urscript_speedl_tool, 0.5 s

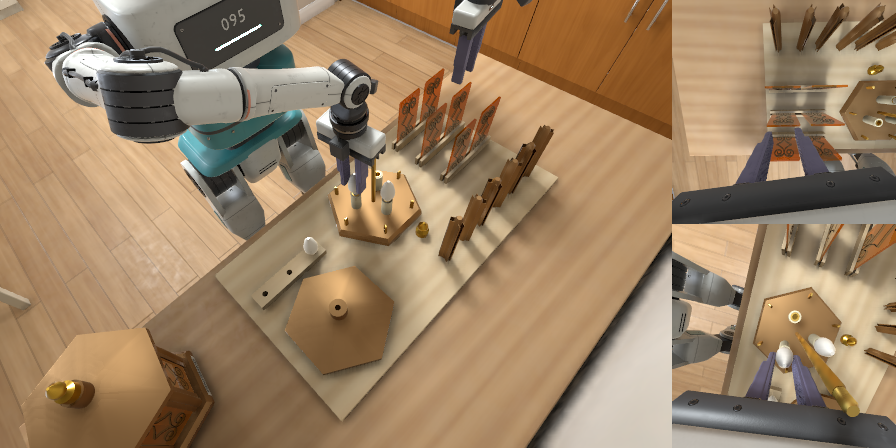R -17 653 499, -1 100 0, 79 0 -61, 31. L 243 569 736, 0 100 0, -62 0 -79, 40. Base. Camera 781, -7 85 52, 100 8 0

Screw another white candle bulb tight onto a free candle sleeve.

speedl(in_tool([0.006, -0.009, 0.001, 0.01, 0.00, 2.15]), a=5) # right
rq_move(204) # right
speedl(in_tool([0.000, 0.000, 0.000, 0.00, 0.00, 0.00]), a=5) # left
rq_move(175) # left
set_base([0.000, 0.000, 0.000])
